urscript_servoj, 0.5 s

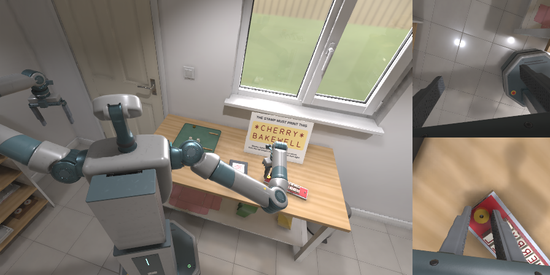R joints 129 129 -121 99 -113 95 152, 184 -756 40, 0 0 -100, 7 -100 0, 34. L joints -18 123 24 112 120 -81 32, 475 439 377, 0 0 -100, 0 -100 0, 128. Torso joints 715. Base. Camera -543 -174 1112, 72 -16 -67, -18 -98 4
servoj([2.2448, 2.2471, -2.1060, 1.7337, -1.9667, 1.6532, 2.6548]) # right
rq_move(187) # right
servoj([-0.3158, 2.1411, 0.4212, 1.9578, 2.0923, -1.4168, 0.5573]) # left
rq_move(0) # left
set_torso([0.715])
set_base([0.000, 0.000, 0.0000])

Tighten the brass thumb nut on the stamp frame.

servoj([2.0888, 2.1902, -2.1013, 1.7323, -1.8750, 1.5253, 1.5545]) # right
set_base([0.000, 0.000, -0.0005])
